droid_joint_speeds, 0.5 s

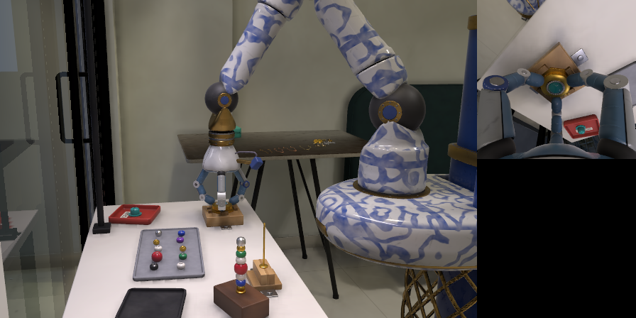R joints 42 30 26 124 -26 31 -19, 412 -129 34, 1 -1 -100, 93 38 0, 39, tips 0 -30 133, 24 12 132, -23 14 131. Torso joints 509. Base. Camera 550 915 385, -16 -96 -22, -99 17 0

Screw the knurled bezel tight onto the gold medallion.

[-0.41, -0.06, -0.49, -0.01, 0.47, -0.06, 1.63, 0.83, 0.000, 0.000, 0.000, 0.000, 0.000, 0.000, -0.002, -0.002, 0.002, 0.001, 0.000, 0.000, 0.000]
